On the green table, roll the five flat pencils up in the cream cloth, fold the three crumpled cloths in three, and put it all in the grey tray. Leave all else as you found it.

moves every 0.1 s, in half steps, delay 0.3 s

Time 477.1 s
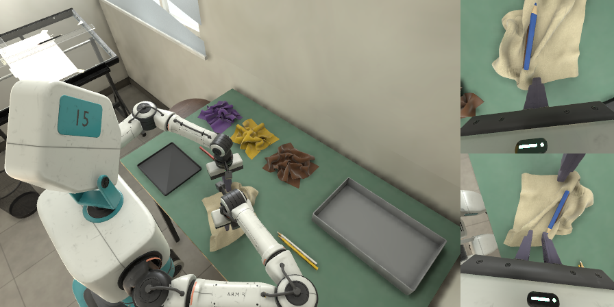C550 R485749373491597522594502534025e525675292 L481755417500600500407500463000e413677447

R512498517502516498500
R507498509502510500500
R505500505500504500500
hold
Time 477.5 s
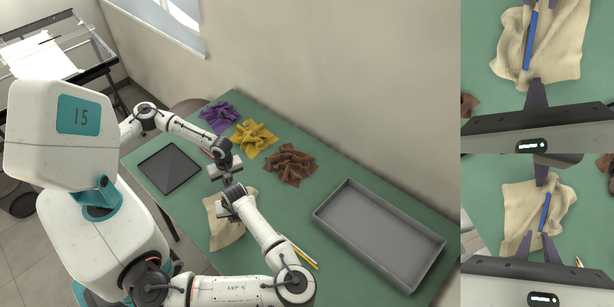C550 R490748379497597524599500511028e525674297 L481758417500600500408500460000e413677447

hold
hold
R500504502
R500510504500500500497
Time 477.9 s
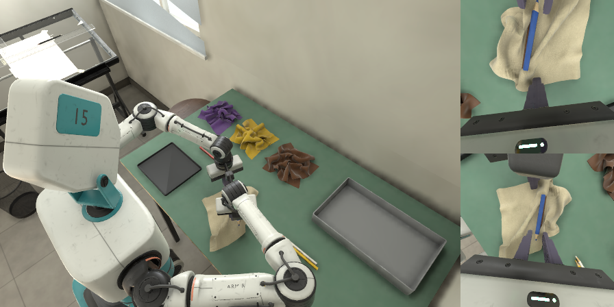C550 R491748381499597524600500507028e525674298 L481758417500600500408500461000e413677447

R501518508
R501524512
R502524514
R501524512500500500497
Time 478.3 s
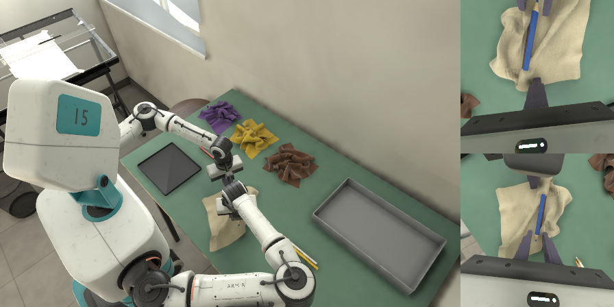C550 R491749381499597524600500507028e525674298 L481758417500600500408500461000e413677447

R501518510
R501512508
hold
hold
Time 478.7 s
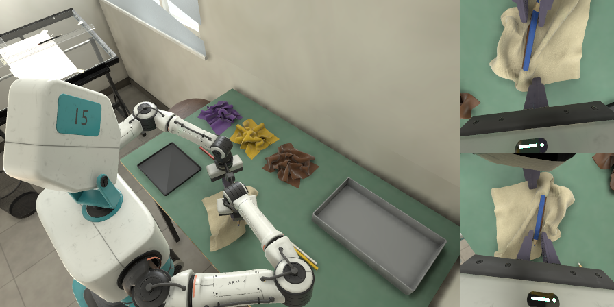C550 R491755384498597523600500507022e525677301 L481758417500600500408500461000e413677447

hold
R500500500502500500497
R500502500500500500496
R500502500
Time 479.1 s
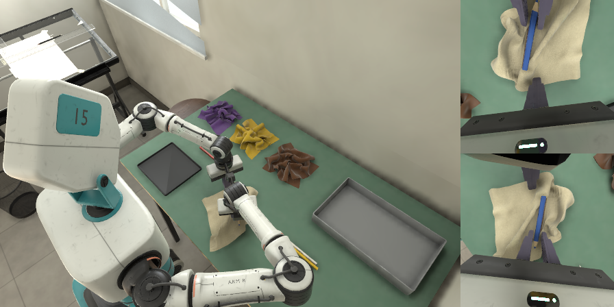C550 R492756385498597524600500507022e525678302 L481758417500600500408500461000e413677447

R500500500500500500500
hold
hold
hold
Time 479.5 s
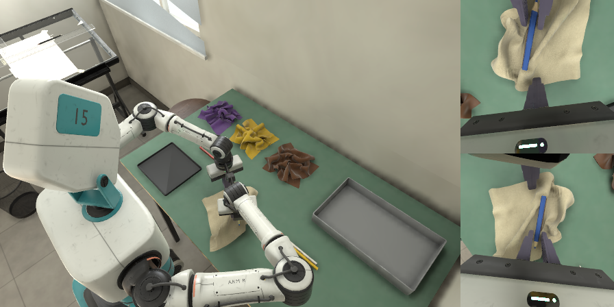C550 R492756385499597524600500507022e525678302 L481758417500600500408500461000e413677447

hold
R500500500500500500497
hold
R500500500500500500497
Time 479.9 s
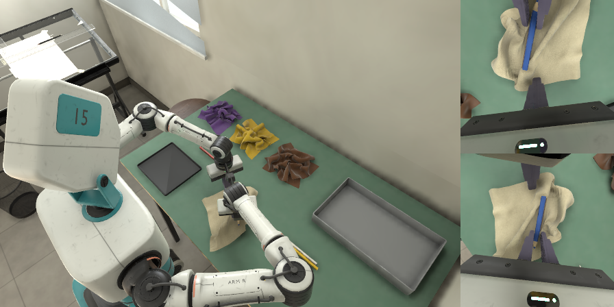C550 R492756385499597524600500507018e525678302 L481758417500600500408500461000e413677447

hold
hold
R500502500500500500497
hold
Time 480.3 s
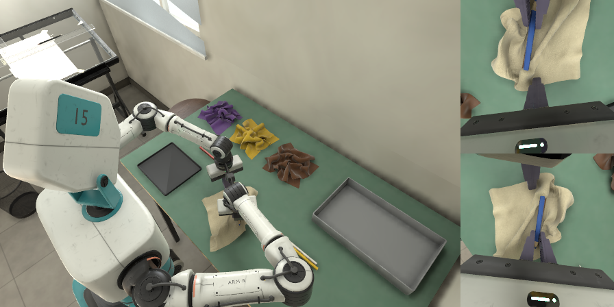C550 R492756385499597524600500507013e525678302 L481758417500600500408500461000e413677447

hold
hold
R500500498
R500500496
R501500492
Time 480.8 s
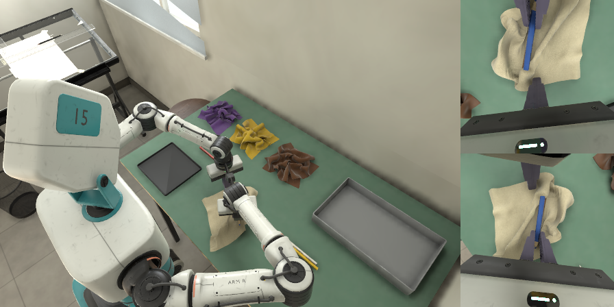C550 R492756385499597524600500507013e525678302 L481758417500600500408500461000e413677447

R501500488
R500500484
R502500482
R502498482
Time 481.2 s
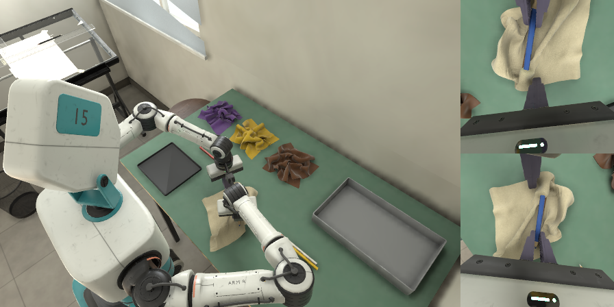C550 R492756384499597524600500507013e525678301 L481758417500600500408500461000e413677447

R502498480
R502498480
R502498480
R502498480
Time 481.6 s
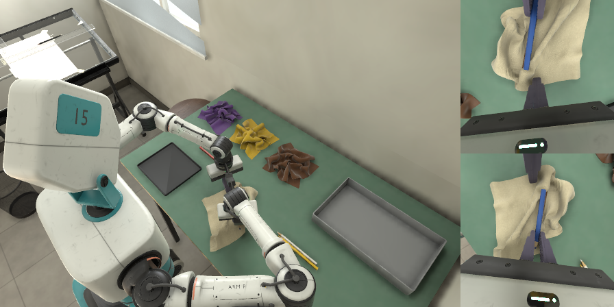C550 R492755380499597524600500507013e525678297 L481758417500600500408500461000e413677447

R502498482
R502496484
R500494486
R501490488
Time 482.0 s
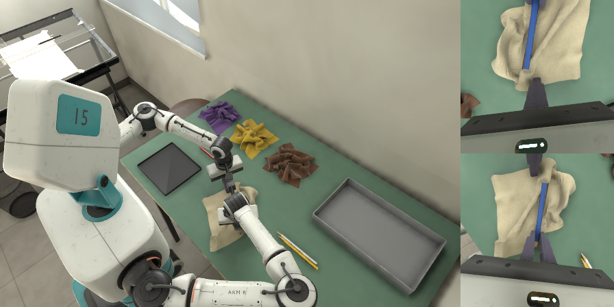C550 R492755375499597524600500507013e525678292 L481758417500600500408500461000e413677447

R501484490500498500500
R501476492500496500500
R501472492498496500500
R499476494498496500500
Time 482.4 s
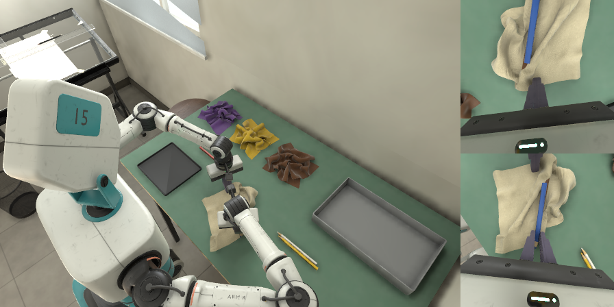C550 R492753372499597524600500507013e525677288 L481758417500600500408500461000e413677447

R500484496500498498500
R500492498
hold
hold
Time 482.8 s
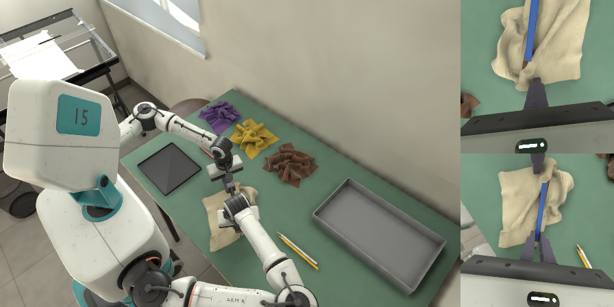C550 R492748370498597524600500510013e525675286 L481758417500600500408500461000e413677447

R507500495500496500500
R517500488500494500500
R530502480500490500500
R539502473498484500500
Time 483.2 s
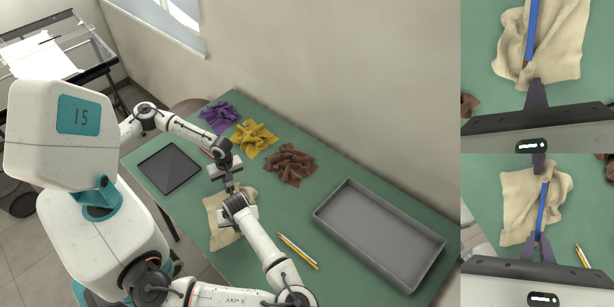C550 R492747370499597524599499510013e525675286 L481758417500600500408500461000e413677447

R550502464498480500500
R560502459498478500500
R567502456498474500500
R571502453498472500500e482500450
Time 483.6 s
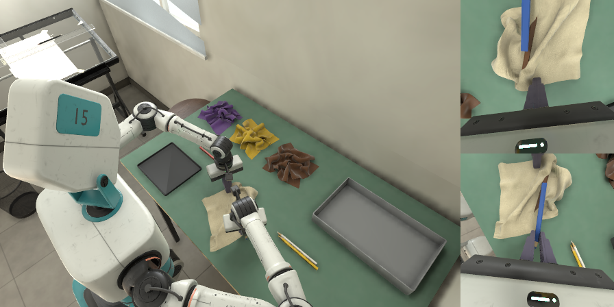C550 R498747366497597523598499519013e523675279 L481758417500600500408500461000e413677447

R572502449500472500500e480498454 Le500498498
R574504449500472500500
R573504451500472500500
R567504454500474500500
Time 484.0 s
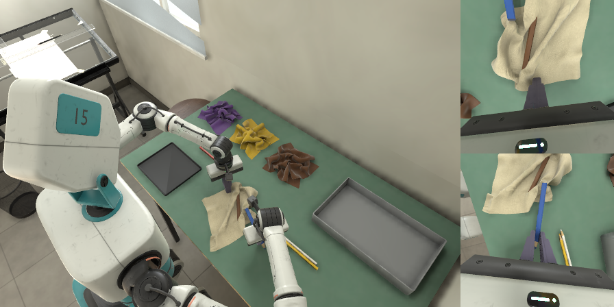C550 R513747356492597521593500537013e519676267 L481758417500600500408500461000e413677447

R562504458500476500500
R556506465500480500500
R543506473500484500500
R532506478500488498500
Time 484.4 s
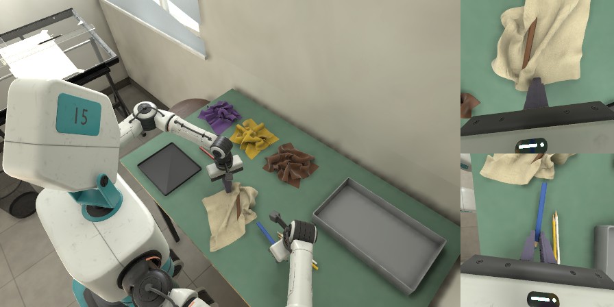C550 R529748345487597520583500555013e516677260 L481758417500600500408500461000e413677447

R524512485500492498500
R519518490
R513526494498498500500
R511530495498496500500
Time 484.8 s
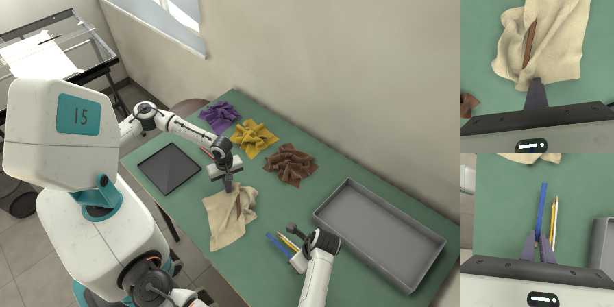C550 R538749338484597518575500566013e516678259 L481758417500600500408500461000e413677447

R508526497
R506518497
R504508498
hold
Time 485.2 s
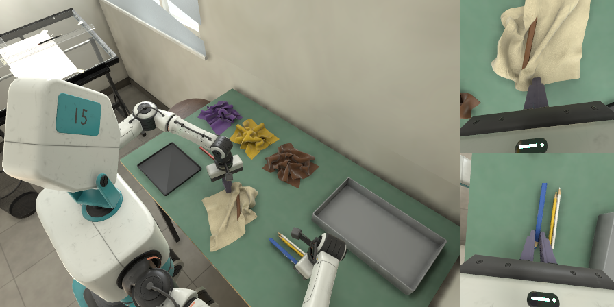C550 R542755337483597517573500568013e516679260 L481758417500600500408500461000e413677447

hold
hold
R500500500502500500509
hold
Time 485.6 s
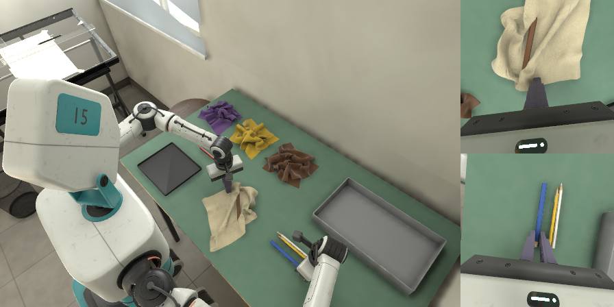C550 R543757336484597517573500568013e516680260 L481758417500600500408500461000e413677447

hold
hold
hold
hold
hold
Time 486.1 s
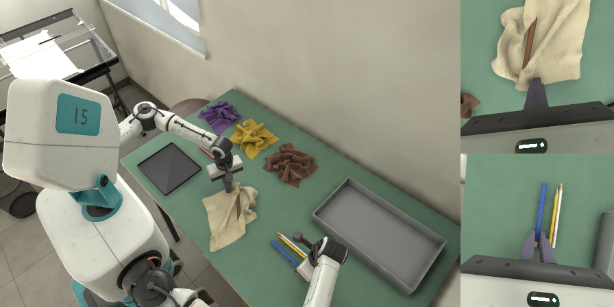C550 R543757336484597518573500568019e516680260 L481758417500600500408500461000e413677447

hold
R500488502
R500476502
R498468502
R496468502
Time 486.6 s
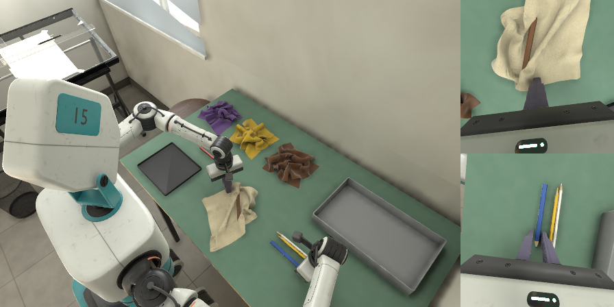C550 R543757336484597518573500568022e516680260 L481758417500600500408500461000e413677447

R491478507
R486488516498504500503
R477492525498508500500
R468494534500512500500
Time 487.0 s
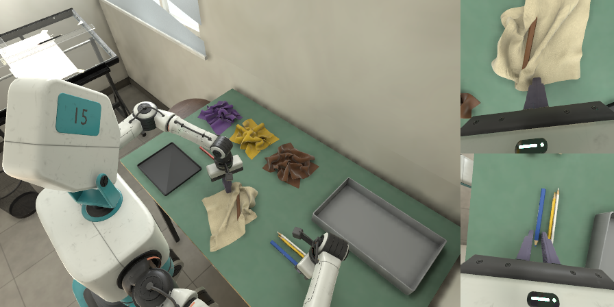C550 R542751336484597518573500568022e516678259 L481758417500600500408500461000e413677447

R459494543500516500500
R452494552500520500500
R447494559500522500500
R441496563500522500504
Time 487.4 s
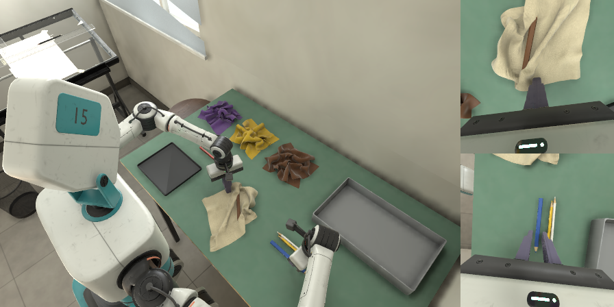C550 R537749342485597518577500564025e517678261 L481758417500600500408500461000e413677447

R437496566500524500500
R436496568500526500500e516478552
R434496568500526500500e518472564
R436494568500526500504
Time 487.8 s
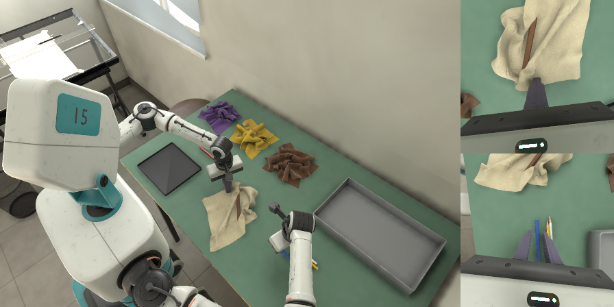C550 R525747354488597520586500551029e520678267 L481758417500600500408500461000e413677447

R437496566502526500500
R439498564502524500500
R445498559502522502500
R450498552502522502503
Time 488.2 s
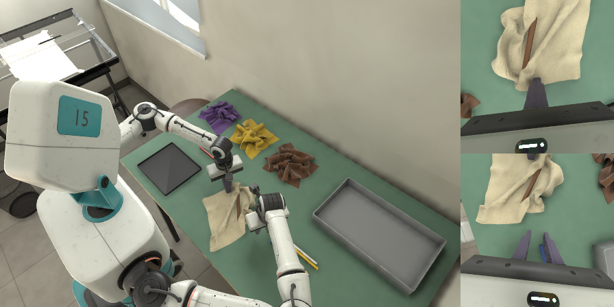C550 R511746370493598521595500533033e524674281 L481758417500600500408500461000e413678447

R457498543502518502500
R464500537502514502500
R477500527502510500500
R486500516502506500500
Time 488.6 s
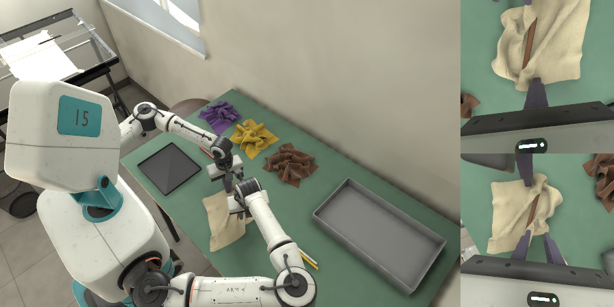C550 R498746383497597523599499515036e525673297 L481758417500600500408500461000e413678447

R493500507
R498500502
hold
hold
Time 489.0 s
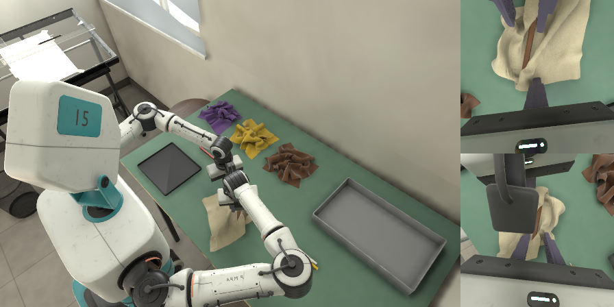C550 R493746389499597524600499507036e525672305 L481758417500600500408500461000e413678447

R500502502500500500497 L500500500498500496500
R500506504500500500492 L502500498491500493500
R499510508498502500500 L502500498486500488500
R497512512498502500492 L503498496482500482500
R497514512500502500500 L503498496480500480500
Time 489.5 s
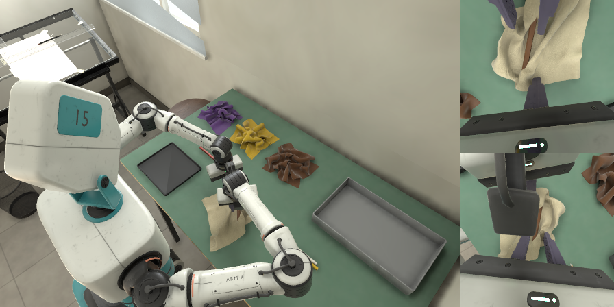C550 R492746389499597524600500507036e525672305 L481758417501600499408501461000e412678448

R499516512 L503500496480500480500
R500518514e499504512 L502500496482500484500
R500522514500500500497e499504512 L502500496487500490500
R500526514e498510516
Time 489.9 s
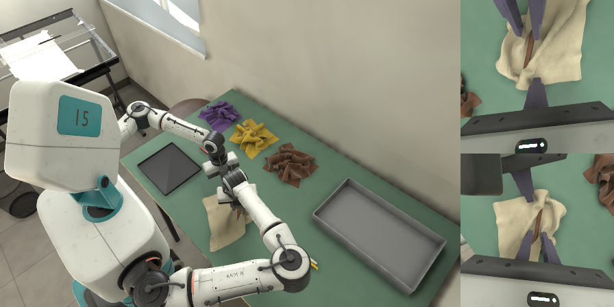C550 R492748391499597524600500506024e524674308 L481757416513598487409507460000e404681453

R500526514e498510514
R499522510
R501514508
R500508504
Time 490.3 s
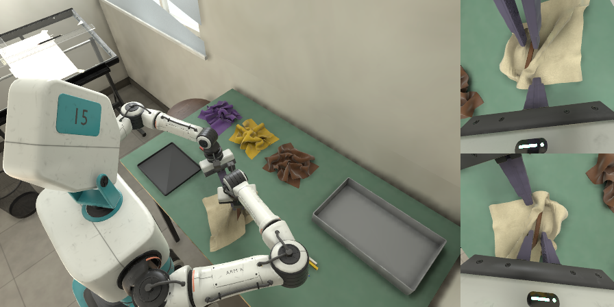C550 R492753395499597524600500505021e524675311 L482757416521595478409511459000e397684456

hold
hold
R500500500
R500500500500500500497
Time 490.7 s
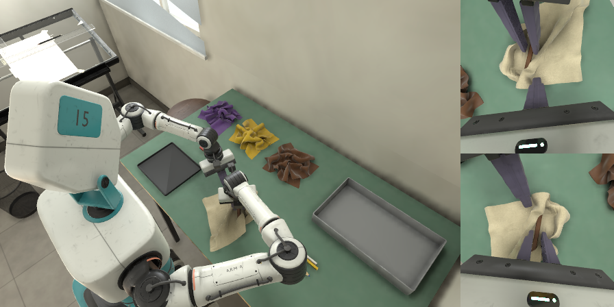C550 R492757396499597524600500505021e524677313 L482757416521595478409511459000e397684456

R500500500500500502496
R500500500500500502508
R500500500500500500500
hold
hold
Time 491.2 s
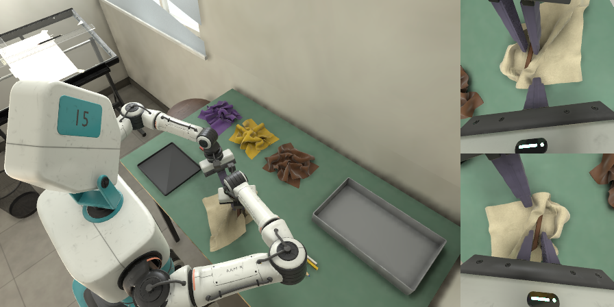C550 R492757396498597524600500505021e524677313 L482757416521595478409511459000e397684456

R500500500500500500497
hold
hold
R500502500500500500508
R500502500500500500497
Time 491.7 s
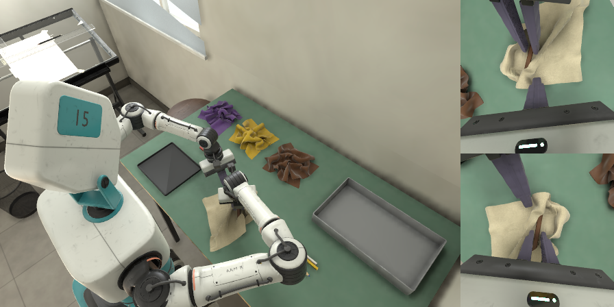C550 R492757396499597524600500505019e524677313 L482757416521595478409511459000e397684456

hold
hold
R500500500500500500496
R502500500500500500508
R500500500500500500497
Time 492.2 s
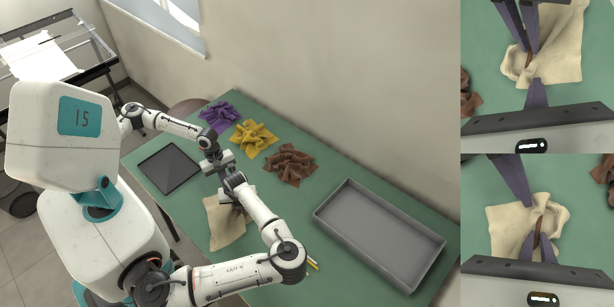C550 R492757396499597524600500505016e524677313 L482757416521595478409511459000e397684456

hold
R500500500
R502500500500500500508
hold
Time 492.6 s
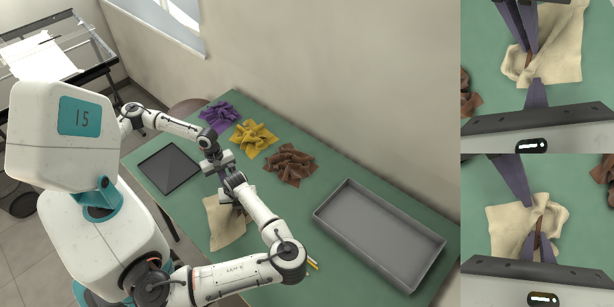C550 R492757396499597524600500505014e524677313 L482757416521595478409511459000e397684456

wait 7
R500500498
R500500496
R501500492
R501500488
R502500486
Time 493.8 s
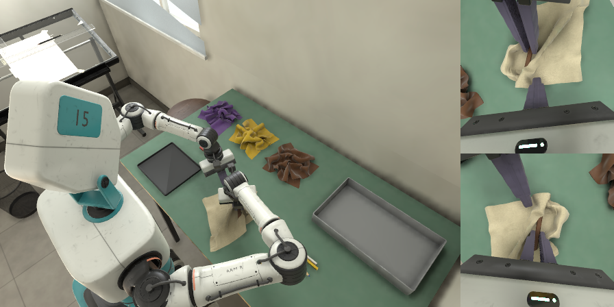C550 R492757396499597524600500505013e524677313 L482757416521595478409511459000e397684456

R502498484
R502498482
R502498482
R500498482
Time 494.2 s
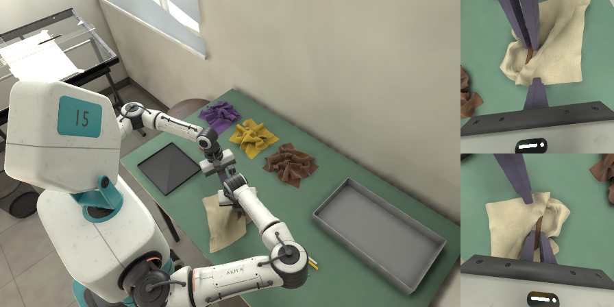C550 R492757394499597524600500505013e524677311 L482757416521595478409511459000e397684456

R500498484
R500498486
R501496488
R501488492
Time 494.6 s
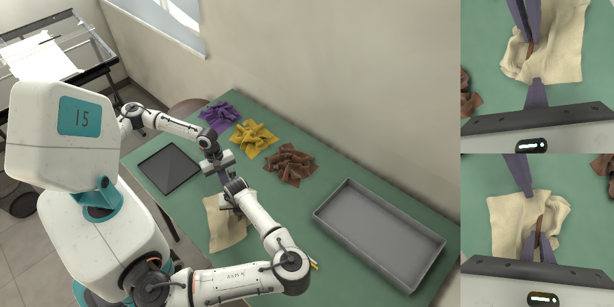C550 R492756390499597524600500505013e525676307 L482757416521595478409511459000e397684456

R501480494
R501472494
R502468496
R500472496
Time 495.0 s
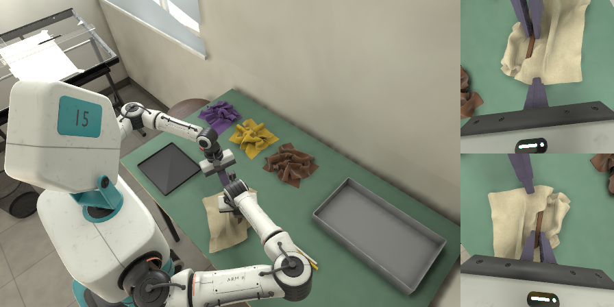C550 R492755387499597524600500505013e525676304 L482757416521595478409511459000e397684456

R500480498
R500490500
R500496500
hold
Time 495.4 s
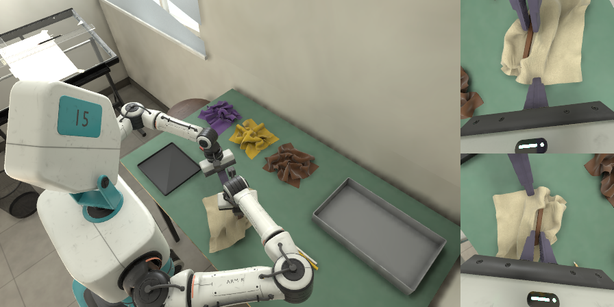C550 R492749386499597524600500505013e525673302 L482757416521595478409511459000e397684456

hold
hold
hold
R502502498
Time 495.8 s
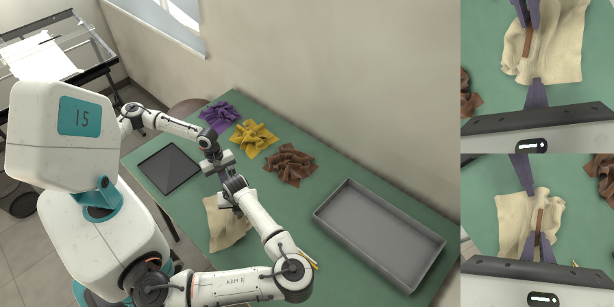C550 R492747386499597524600500505013e525672302 L482757416521595478409511459000e397684456

R502502496500498500500
R503500492500496500500
R505500487500496500500
R504500483500494498500
R504502483500494498500
R506500483500494498500
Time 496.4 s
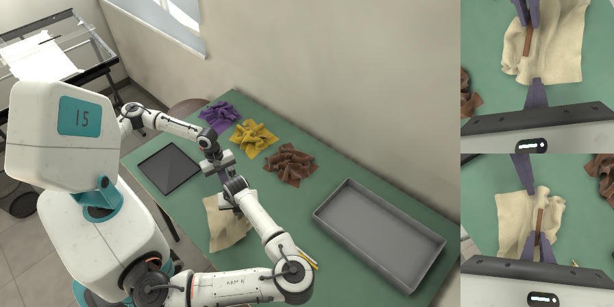C550 R493747385498597524600500507013e525673301 L482757416521595478409511459000e397684456

R506500483500494498500
R506500483500494498500
R504500485
R503500490500496500500
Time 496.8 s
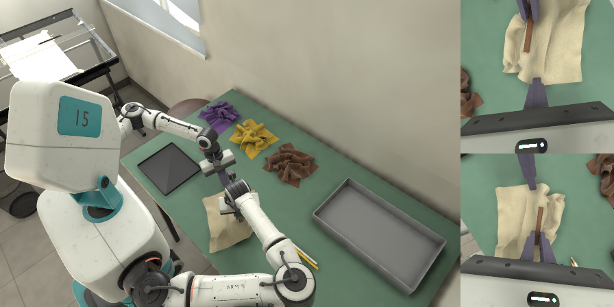C550 R494747381499597524599499511013e525673297 L482757416521595478409511459000e397684456

R501500494
hold
hold
hold
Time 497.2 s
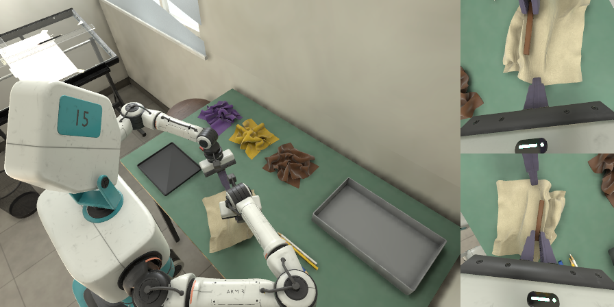C550 R495747378499597524599498515013e525673293 L482757416521595478409511459000e397684456

R502500500
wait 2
L500494500e500492500
L500486500500502500510e502486500
L502472500500504500508
L502464500500504502510
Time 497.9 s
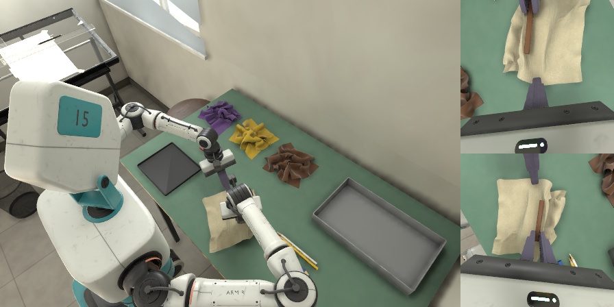C550 R495747378498597524599498516013e525673293 L482757416521595478409510459000e397684456

R500500500 L504460500500506504500
L504466498500506504512
L507470491498508504500
L512472484498512504517
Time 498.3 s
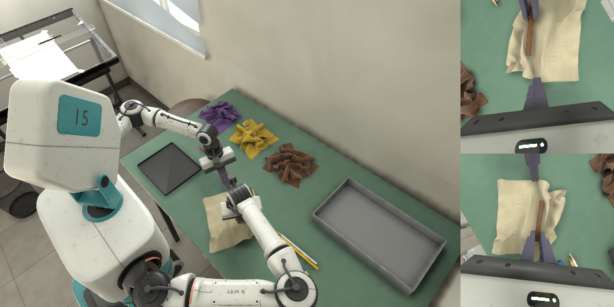C550 R495747378498597524599498515013e525673293 L482751415520595477408510461004e398681456

L519476474499514506500
L524478465501516508507
L526478463501518506500
L524480463499516506503e546484466
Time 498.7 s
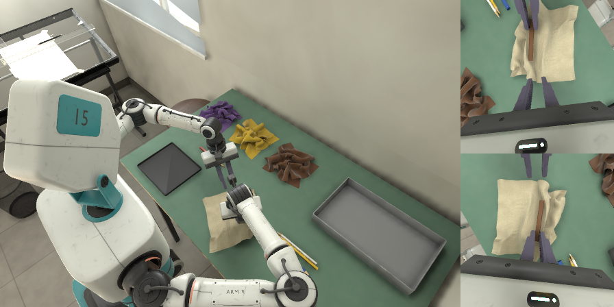C550 R495747378498597524599498515013e525673293 L484744414515596475406507468024e402678454

L519488472498512504500
L514492480498508502500
L507496491
L502498498500502500500
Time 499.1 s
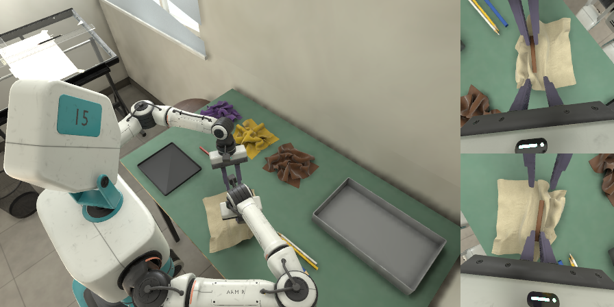C550 R495747378498597524599498515013e525673293 L488740407508596474402502479034e413675447

L500500500
hold
L502502500
L502508498
